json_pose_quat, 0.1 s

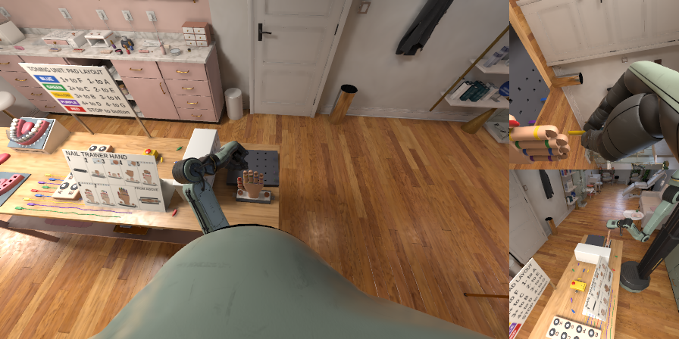R 544 -14 1133, 2 -68 -74, 96 -18 19, 0, tips 19 45 148, 23 60 150, 8 54 75, -14 52 67. Base. Head -6 55. Camera 102 -7 1722, 57 -6 -82, -10 -99 0
{"arm": {"position": [0.544, -0.014, 1.133], "rotation": [0.294, 0.739, 0.568, -0.214], "gripper": 0.000, "thumb": [0.019, 0.045, 0.148], "index": [0.023, 0.060, 0.150], "middle": [0.008, 0.054, 0.075], "ring": [-0.014, 0.052, 0.067]}, "base": [0.000, 0.000, 0.000], "head": [-0.104, 0.960]}

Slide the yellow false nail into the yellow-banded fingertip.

{"arm": {"position": [0.537, -0.007, 1.115], "rotation": [0.284, 0.747, 0.557, -0.225], "thumb": [0.022, 0.059, 0.144], "index": [0.024, 0.054, 0.147]}, "head": [-0.106, 0.959]}
